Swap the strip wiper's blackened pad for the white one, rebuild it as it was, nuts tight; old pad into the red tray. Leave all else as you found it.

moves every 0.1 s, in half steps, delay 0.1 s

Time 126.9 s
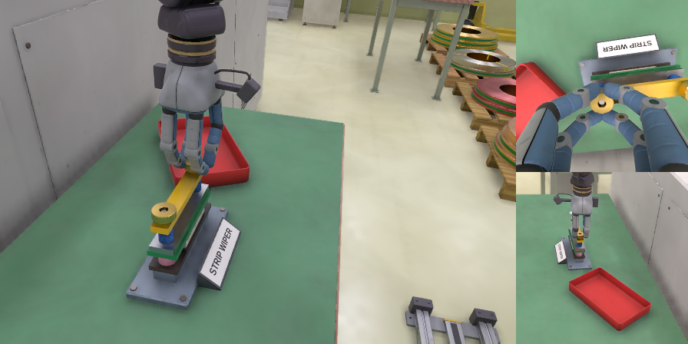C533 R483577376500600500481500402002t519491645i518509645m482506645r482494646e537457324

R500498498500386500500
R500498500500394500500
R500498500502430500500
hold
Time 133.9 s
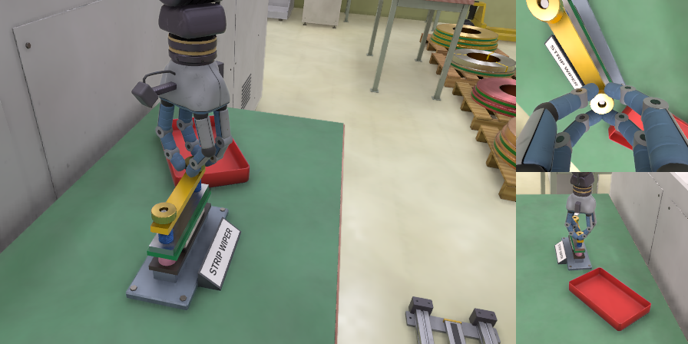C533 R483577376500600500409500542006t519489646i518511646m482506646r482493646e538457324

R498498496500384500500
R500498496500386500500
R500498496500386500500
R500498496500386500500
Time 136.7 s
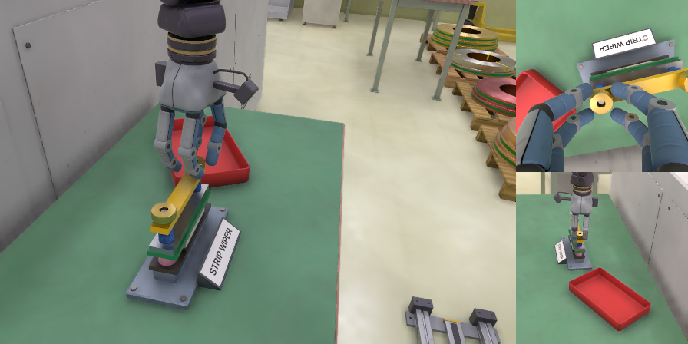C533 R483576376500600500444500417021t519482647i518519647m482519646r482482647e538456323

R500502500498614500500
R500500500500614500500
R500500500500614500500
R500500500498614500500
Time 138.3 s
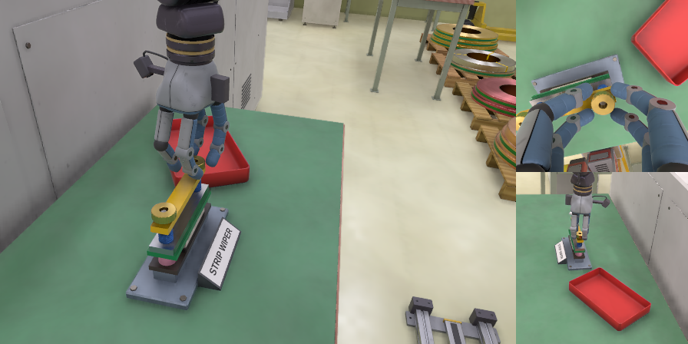C533 R483576376500600500561500579021t519482647i518519647m482519646r482482647e537457323

R500500500500614500500
R500500500500614500500
R500500500500614500500
R500502500498614500500
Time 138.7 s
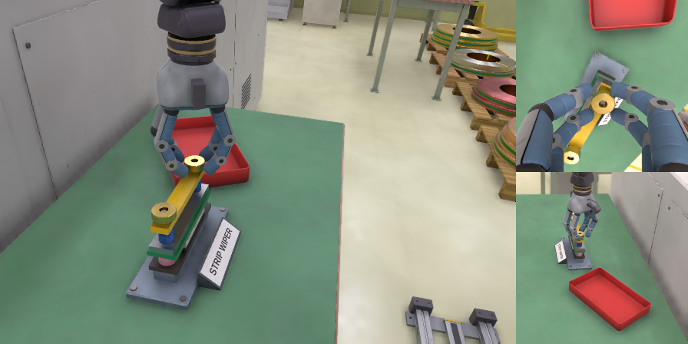C533 R483576376500600500598500521021t519482647i518519647m482519646r482482647e538456323

R500500498498614498500
R502500500498606500500
R500500500500570500500
hold
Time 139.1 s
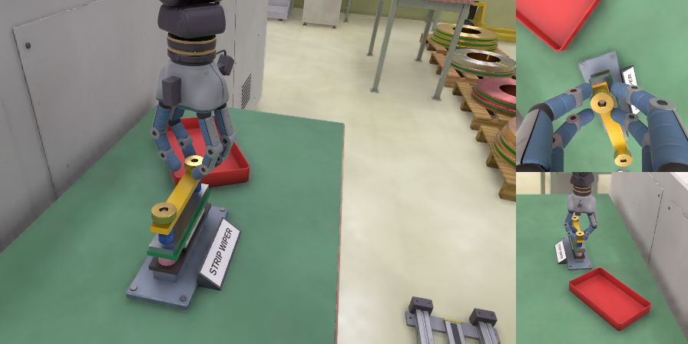C533 R483577376499600500586500449021t519482647i518519647m482519646r482482647e538457323

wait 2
R500500500500500500500
hold
R500500500500496500500t500504500i500496500m500497500r500503500
R500500500500486500500t500506500i500495500m500496500r500505500
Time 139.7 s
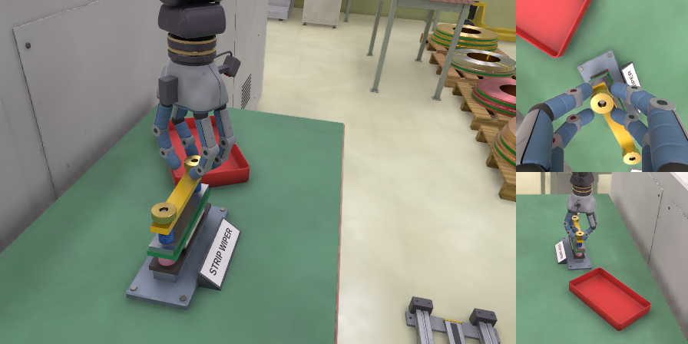C533 R483576376500600500583500445020t519482647i518518647m482518646r482482647e538456323

R500500500500468500500i500495500m500496500
R500500500500448500500t500506500i500495500m500495500r500505500
R500500500500426500500t500503500i500495500m500496500r500505500
R500500500502406500500t500500499i500494500m500495500r500505500
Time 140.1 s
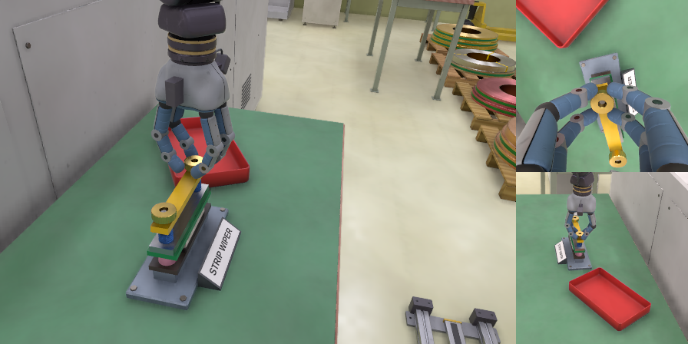C533 R483576376500600500597500476008t519489647i518513647m482513646r482488647e538457323

R500500500502392500500i500499500m500495500r500505500
R500500498502388500500t500503499i500497498m500498499r500502499
R498500500500386500500t500507498i500492496m500494497r500506497
R498500500500386500500t500508498i500488495m500494497r500507496
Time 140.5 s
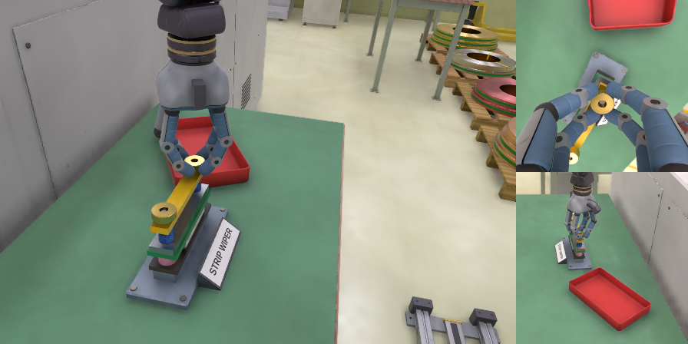C533 R483576376500600500587500550006t519491646i518512647m482510646r482491646e538457323

R500500500500386500500
R500498500502386502500
R498498500500386502500i500492497
R498498500500386500500i500492497
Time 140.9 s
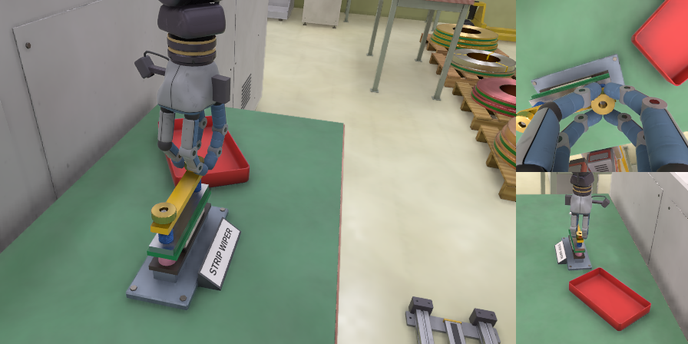C533 R483577376500600500534500594002t519492646i518510646m482509646r482492645e538457323

R498500500500386500500i500491497
R498498500502386502500
R498498500502386502500
R498498500502386500500
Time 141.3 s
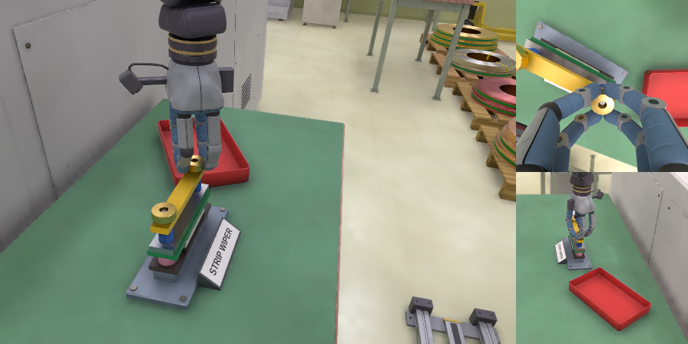C533 R483576376500600500448499586001t519492646i518510646m482509646r482492645e538456323

R498500498500386500500
R498500498500386500500
R498498498500386500500
R498498498502386500500
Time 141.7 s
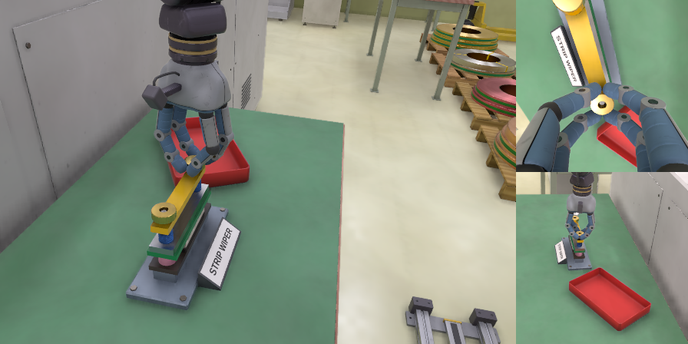C533 R483576376500600500403500523001t519492646i518509646m482509645r482491645e538457323

R498500498502386500500
R498500498502386500500
R498500498500386500500
R500498498500386500500
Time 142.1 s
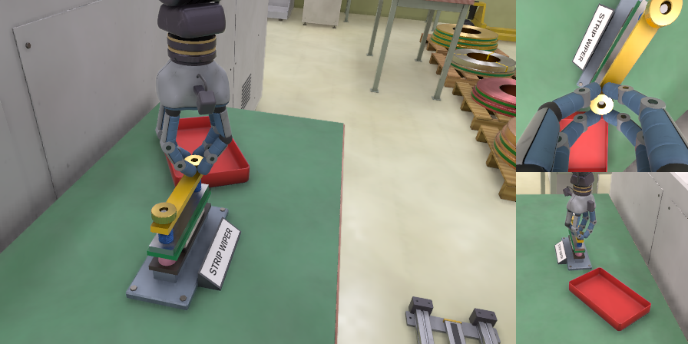C533 R483576376500600500416500446001t519492646i518509646m482508645r482491646e538457323

R500498498500386500500t499505498i500494497
R500500498502386500500
R500500498502386500500
R500498498500386500500
